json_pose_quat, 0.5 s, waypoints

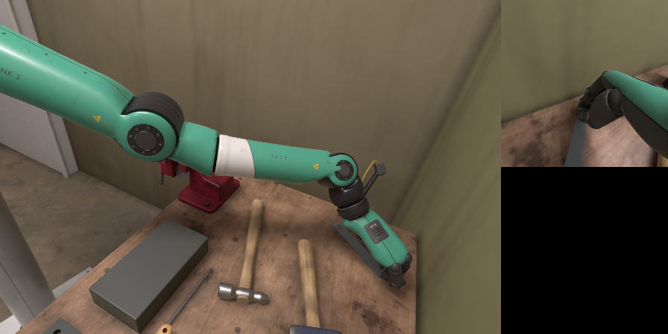R 787 525 933, 23 36 -91, 84 -54 0, 0, tips 21 49 153, 34 65 155, 9 67 154. Camera 761 -14 1454, -48 68 -55, 78 62 8
{"arm": {"position": [0.787, 0.525, 0.933], "rotation": [0.104, -0.856, -0.470, -0.190], "gripper": 0.000, "thumb": [0.021, 0.049, 0.153], "index": [0.034, 0.065, 0.155], "middle": [0.009, 0.067, 0.154]}}

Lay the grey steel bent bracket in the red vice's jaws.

{"arm": {"position": [0.784, 0.524, 0.952], "rotation": [0.121, -0.857, -0.466, -0.182], "thumb": [0.024, 0.072, 0.144], "index": [0.031, 0.053, 0.150], "middle": [0.008, 0.059, 0.149]}}
